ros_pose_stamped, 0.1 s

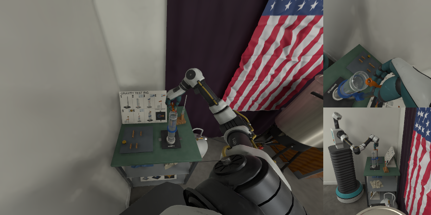R 444 -385 348, 2 2 -100, 41 91 2, 9, tips 16 33 125, 25 58 125, 7 56 125, -10 43 56, -22 42 51. Base. Head -33 42. Camera 61 -52 799, 62 -41 -67, -55 -84 0
pose: {position: {x: 0.4438, y: -0.3845, z: 0.3485}, orientation: {x: 0.211, y: 0.977, z: 0.010, w: 0.008}}
gripper: {position: 0.0087}
thumb: {thumb_x: 0.0157, thumb_y: 0.0330, thumb_z: 0.1245}
index: {index_x: 0.0247, index_y: 0.0578, index_z: 0.1250}
middle: {middle_x: 0.0069, middle_y: 0.0557, middle_z: 0.1246}
ring: {ring_x: -0.0100, ring_y: 0.0430, ring_z: 0.0557}
little: {little_x: -0.0220, little_y: 0.0416, little_z: 0.0509}
base: {forward: 0.0000, left: 0.0000, turn_left: 0.000}
head: {pan: -0.582, tilt: 0.733}

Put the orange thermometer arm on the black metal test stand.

pose: {position: {x: 0.4437, y: -0.3844, z: 0.3482}, orientation: {x: 0.211, y: 0.977, z: 0.010, w: 0.007}}
gripper: {position: 0.0000}
thumb: {thumb_x: 0.0147, thumb_y: 0.0330, thumb_z: 0.1245}
index: {index_x: 0.0247, index_y: 0.0568, index_z: 0.1250}
middle: {middle_x: 0.0069, middle_y: 0.0547, middle_z: 0.1246}
ring: {ring_x: -0.0101, ring_y: 0.0433, ring_z: 0.0556}
little: {little_x: -0.0216, little_y: 0.0417, little_z: 0.0508}
